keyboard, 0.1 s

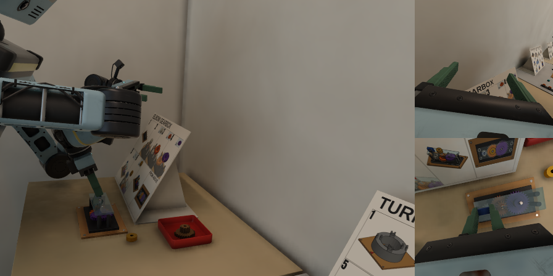R -296 355 940, 35 93 15, 41 -1 -91, 25. L -184 79 1153, 96 6 -28, -28 18 -94, 110. Base. Camera 428, 1 19 98, 100 -7 0

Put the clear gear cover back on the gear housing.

R> f2 x6
